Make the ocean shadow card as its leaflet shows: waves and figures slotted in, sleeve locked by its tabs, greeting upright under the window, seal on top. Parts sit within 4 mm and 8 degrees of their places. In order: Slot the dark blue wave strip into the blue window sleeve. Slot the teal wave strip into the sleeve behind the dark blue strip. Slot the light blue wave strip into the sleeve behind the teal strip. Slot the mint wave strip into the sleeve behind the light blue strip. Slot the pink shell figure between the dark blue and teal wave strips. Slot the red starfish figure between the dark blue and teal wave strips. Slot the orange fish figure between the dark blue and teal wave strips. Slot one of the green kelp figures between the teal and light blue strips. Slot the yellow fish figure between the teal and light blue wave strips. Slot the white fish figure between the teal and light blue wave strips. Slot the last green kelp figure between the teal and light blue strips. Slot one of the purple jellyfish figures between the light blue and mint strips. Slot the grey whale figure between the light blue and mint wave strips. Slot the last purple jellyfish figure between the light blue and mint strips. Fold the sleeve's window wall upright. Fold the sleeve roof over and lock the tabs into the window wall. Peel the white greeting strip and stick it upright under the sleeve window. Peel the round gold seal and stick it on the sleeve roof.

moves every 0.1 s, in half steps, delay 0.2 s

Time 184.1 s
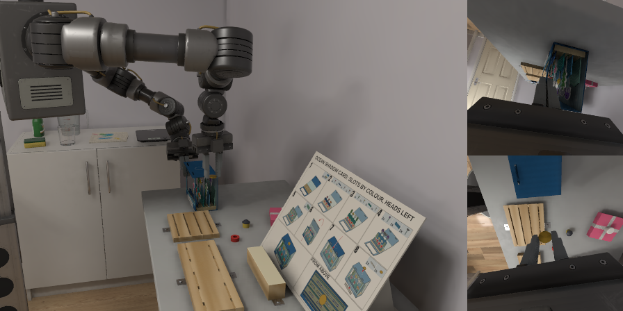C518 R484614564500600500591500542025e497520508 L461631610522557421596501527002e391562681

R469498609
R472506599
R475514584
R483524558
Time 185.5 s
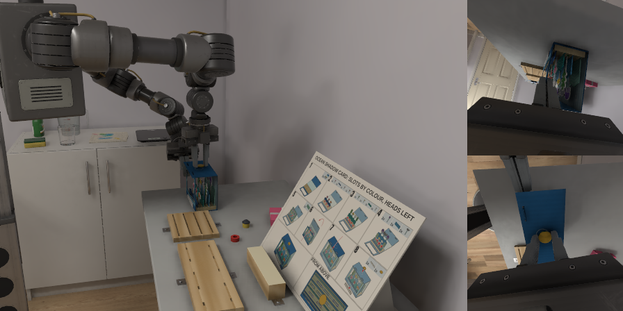C518 R473618597500600501591499543025e488525543 L461631610522557421596501527002e391563682

R502506500
R500504500
hold
R500502500
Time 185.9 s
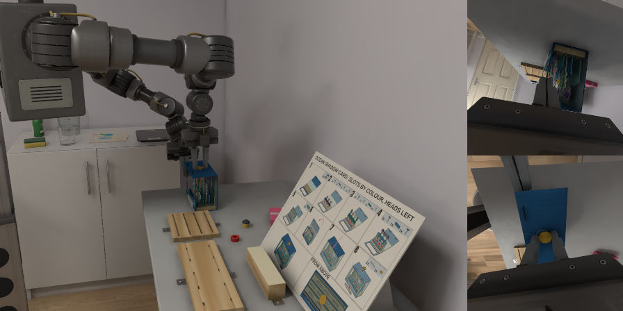C518 R473620597500600501591499543025e487526543 L461631610522557421596501527002e391563682

hold
hold
R500504500500500500510
R500504500500500500509
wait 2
R498498500
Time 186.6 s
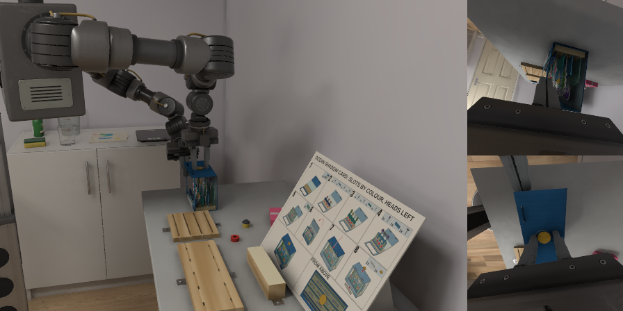C518 R473620597500600501591499542034e487526543 L461631610522557421596501527002e391563682

R498492498
R490488495
R475492488
R471498486
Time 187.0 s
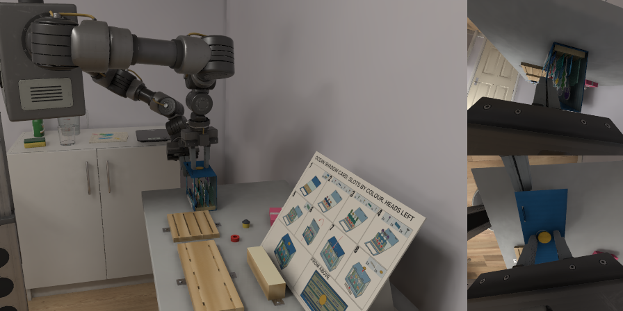C518 R473620597500600501590499543034e487526543 L461631610522557421596501527002e391563682

R481506491
R494508496
R498510500
R500508500
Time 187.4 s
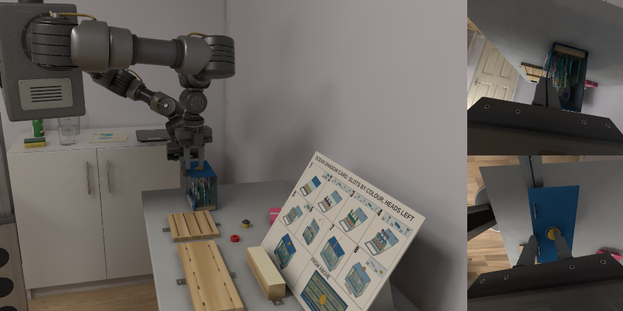C518 R468619594501600501591499542034e488526542 L461631610522557421596501527002e391563682

hold
hold
R500508500498500502500 L500502500500500500513
hold
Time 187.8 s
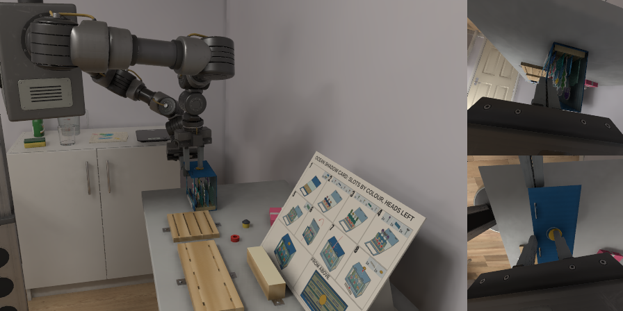C518 R468620594501600501591499542034e488527542 L461631610522557421596501527002e391562682

hold
hold
R500494500 L499492510
R500472500e502468500 L494480527e489478519
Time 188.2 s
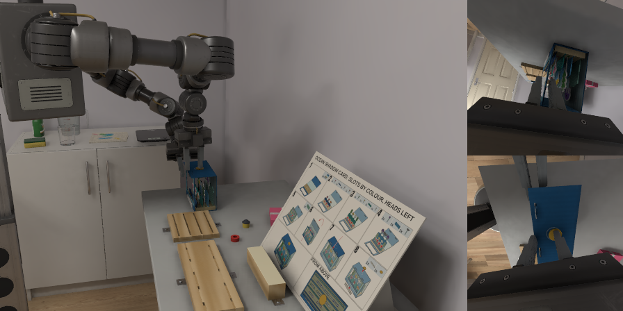C518 R468620594501600500591499542034e488527543 L461631610522557421596501527015e391563682

R507448483e511434485 L488466547
R512436455e523430460 L483454562
R518446426e532450429 L479452568
R526468404e535472407 L479450566
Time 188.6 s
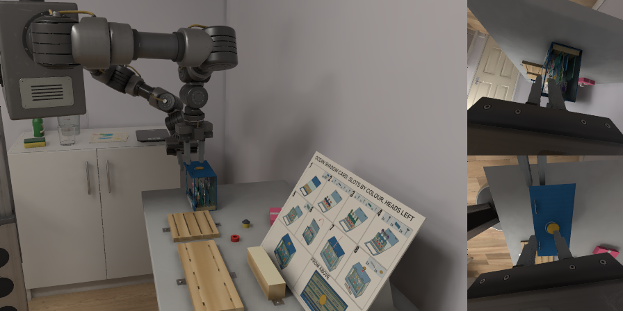C518 R469613592500600500591500542034e488520542 L459626617522557421596501527015e388559685

R530486397e530486401 L486458555
R528494403e523490408 L491468541
R522494424 L494482523500500500500
R516496447
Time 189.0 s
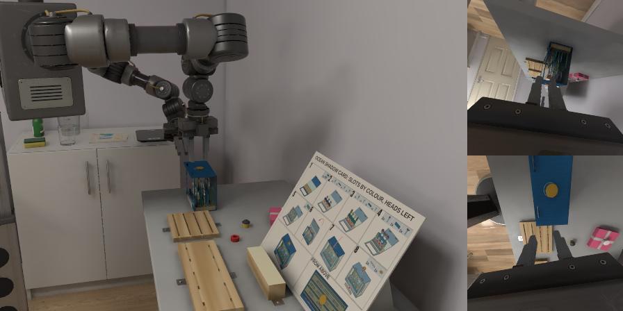C518 R474606573500600501591500542034e495513524 L455617630522557421596501528015e382551693

R508498469
hold
hold
L500500502
